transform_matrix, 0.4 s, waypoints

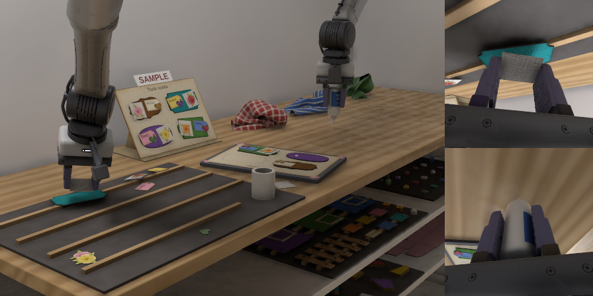R 93 -334 109, 0 0 -100, -92 -39 0, 31. L 249 407 62, 37 -13 -92, 61 78 13, 41. Base. Camera -656 1204 441, 57 -78 -26, -81 -59 0
right matrix: 0.391 -0.920 0.000 0.093 -0.920 -0.391 0.000 -0.334 0.000 0.000 -1.000 0.109; gripper: 0.031
left matrix: -0.702 0.608 0.370 0.249 0.608 0.783 -0.133 0.407 -0.370 0.132 -0.919 0.062; gripper: 0.041
base: 0.000 0.000 0.000

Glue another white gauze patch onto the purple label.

right gripper: 0.028
left matrix: -0.366 0.886 0.284 0.210 0.906 0.409 -0.109 0.291 -0.213 0.217 -0.953 0.072; gripper: 0.039
